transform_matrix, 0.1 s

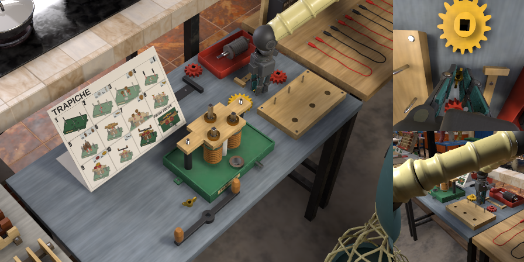R 730 -159 6, 0 1 -100, 92 -38 0, 18. Base. Camera 43 1128 1407, 40 -52 -75, -80 -60 0
matrix: 0.380 0.925 0.001 0.730 0.925 -0.380 0.006 -0.159 0.006 -0.001 -1.000 0.006; gripper: 0.018
base: 0.000 0.000 0.000

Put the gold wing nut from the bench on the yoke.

matrix: 0.380 0.925 0.002 0.730 0.925 -0.380 0.006 -0.158 0.006 -0.001 -1.000 0.013; gripper: 0.000
